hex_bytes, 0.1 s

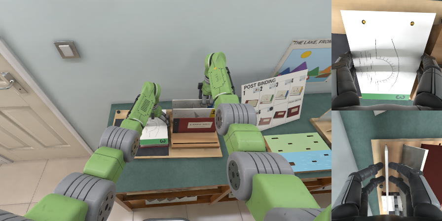R 211 648 586, 0 100 0, 3 0 -100, 10, tips 18 -14 145, 18 11 145, -18 11 145, -18 -12 145. L -68 752 517, 0 100 -1, 100 0 5, 126, tips 18 79 143, 18 -80 143, -18 -80 143, -18 80 143. Base. Camera 793, 0 78 63, 100 0 0

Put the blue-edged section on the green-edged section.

800800800800800800D3980080D7EF8007EB7F08007EB7F08008008007F9801827800800800000800800800800800800800800800800800800800800800
